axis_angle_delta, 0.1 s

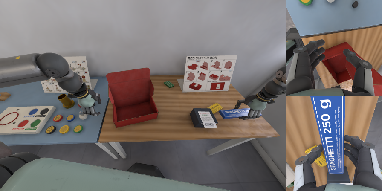R 563 -587 78, 0 0 -100, -98 -21 0, 53, tips 0 -38 145, 23 32 146, 0 32 147, -23 33 146. L 419 328 163, 18 0 -98, 98 -2 18, 50, tips 0 34 145, 23 -34 147, 0 -33 147, -23 -33 147. Base. Camera 133 10 632, 66 9 -75, 14 -99 0

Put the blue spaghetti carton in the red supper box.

right position: -0.7 3.5 3.2; rotation: 0.04 0.05 1.00 1.1; gripper: 3.8; thumb: 0.0 1.7 -0.3; index: 0.0 -0.9 -0.1; middle: 0.0 -0.9 -0.2; ring: 0.0 -0.8 -0.1
left position: 0.0 0.0 0.0; gripper: 5.1; thumb: 0.0 0.0 0.0; index: 0.0 0.0 0.0; middle: 0.0 0.0 0.0; ring: 0.0 0.0 0.0
base: 0.0 0.0 0.0
